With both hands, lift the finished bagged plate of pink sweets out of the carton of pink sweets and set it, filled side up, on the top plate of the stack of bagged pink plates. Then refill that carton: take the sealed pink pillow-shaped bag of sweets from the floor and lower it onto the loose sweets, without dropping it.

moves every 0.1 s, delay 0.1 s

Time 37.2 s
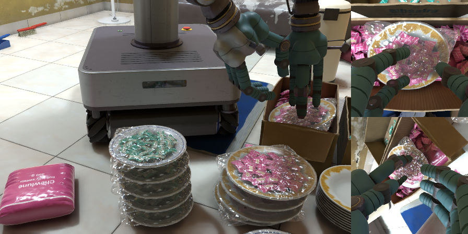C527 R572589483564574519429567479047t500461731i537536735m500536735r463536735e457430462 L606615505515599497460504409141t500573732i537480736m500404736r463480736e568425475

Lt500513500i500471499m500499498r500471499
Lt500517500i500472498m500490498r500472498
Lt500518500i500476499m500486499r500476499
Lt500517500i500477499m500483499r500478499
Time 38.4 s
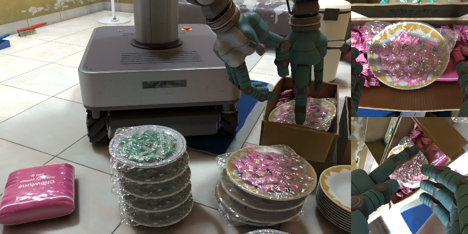C527 R572589483564574519429567479047t500461731i537536735m500536735r463536735e457430462 L606615505515599497460504409202t500623729i537377731m500377731r463376730e568425475

hold
Lt500504497
hold
hold
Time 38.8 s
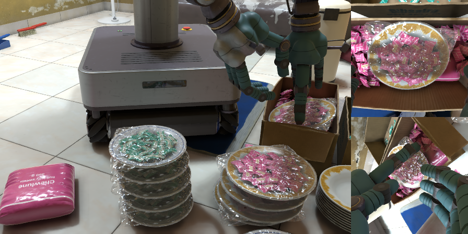C527 R572589483564574519429567479047t500461731i537536735m500536735r463536735e457430462 L606615505515599497460504409202t500635722i537367724m500367724r463367724e568425475

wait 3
R499498500 L500499500
R498498500 L500501500500499499500
R496498499 L500506500500498499500
R495498499 L500511499500497498500
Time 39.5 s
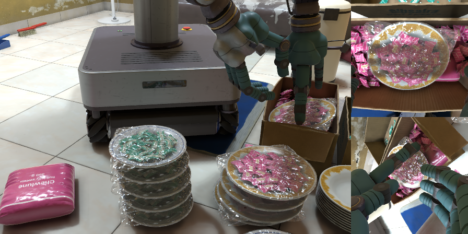C527 R572589483564574519429567479047t500461731i537536735m500536735r463536735e456430462 L606616505515599497460504408202t500636721i537367724m500367724r463367724e567425475

R494498499 L500516499500496498500
R494498499 L499518499500496497500
L500516498500496497500e482521507
R498498500 L500513498500497497500t500498502i500503502m500502502r500503502e480519506
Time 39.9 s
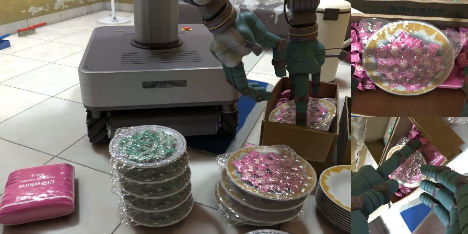C527 R570588483564574519429567479047t500461731i537536735m500536735r463536735e454430462 L607623504517598499465505406202t500636721i537367724m500367724r463367724e565431478

L501507498t500495504i500505504m500505504r500505504e485512504
L500503500499499499500e490508503
Lt500494504i500505503m500506504r500505503e494504502
Lt500494504i500505504m500506504r500506504
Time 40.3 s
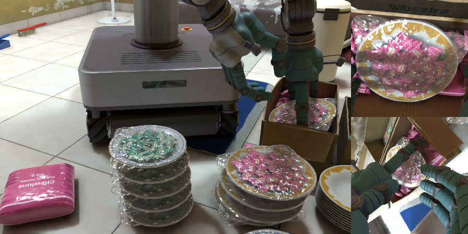C527 R569588482565574519429567479047t500461731i537536735m500536735r463536735e454429462 L607627504519598500469506405202t500632724i537371727m500371727r463371727e560436479

Lt500495503i500505503m500506503
Lt500495503i500505503m500506503r500505503
Lt500496502i500506503m500501500r500506503
Lt500497502i500505503r500505503
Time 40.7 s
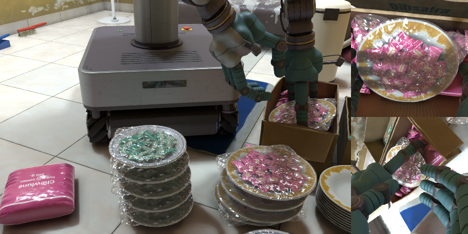C527 R569588482564574519429567479047t500461731i537536735m500536735r463536735e455429462 L607627504520598499469506405202t500627728i537376730m500376730r463377731e559437480

Lt500497502i500504503r500505503
Lt500497502i500504502m500499500r500499500
Lt500496502i500506501r500499499
Lt500496502i500506501
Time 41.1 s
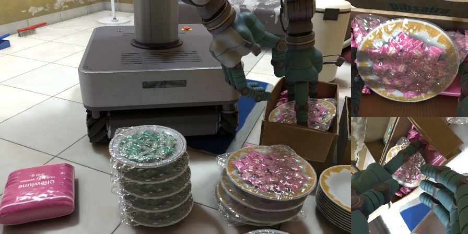C527 R569588482564574519429567479047t500461731i537536735m500536735r463536735e455429462 L607627504520598499469506405202t500623730i537381734m500375730r463380733e559437480

Lt500496502i500499500
Lt500497501
hold
Lt500498500i500499499
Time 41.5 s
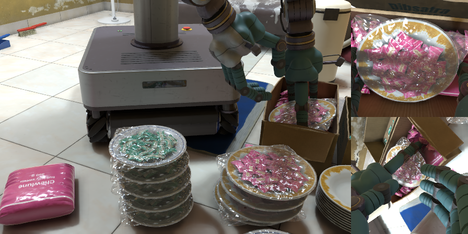C527 R569588482564574519429567479047t500461731i537536735m500536735r463536735e455429462 L607627504520598499469505405202t500619732i537381733m500374730r463379732e559437480

hold
hold
Lt500498501i500504502m500506503r500504502
Lt500490504i500508504m500510504r500508503
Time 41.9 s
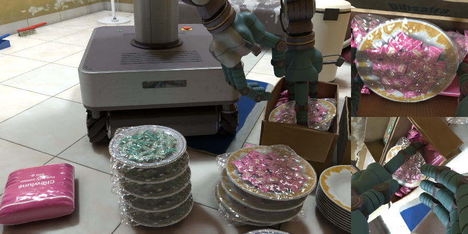C527 R569588482564574519429567479047t500461731i537536735m500536735r463536735e455429462 L607627504520598499469505405202t500618732i537380733m500374730r463378732e559437480

Lt500482506i500512505m500513505r500512504
Lm500511504
Lt500482506m500511504
hold
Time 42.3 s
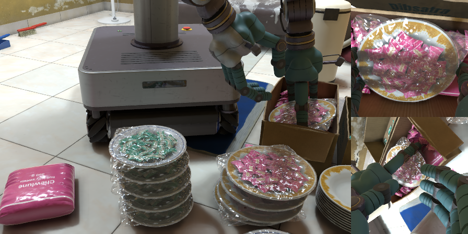C527 R569588482564574519429567479047t500461731i537536735m500536735r463536735e455429462 L607627504520598499469506405202t500616733i537384735m500377731r463381733e559437479

Lr500510504
hold
hold
hold
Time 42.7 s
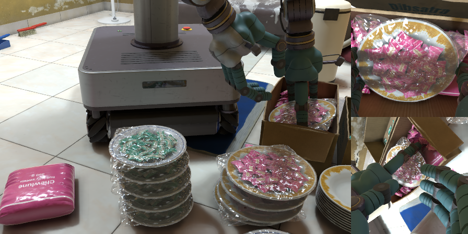C527 R569588482564574519429567479047t500461731i537536735m500536735r463536735e455429462 L607627504520598499469505405202t500616733i537384735m500377731r463381733e559437479

hold
hold
hold
hold
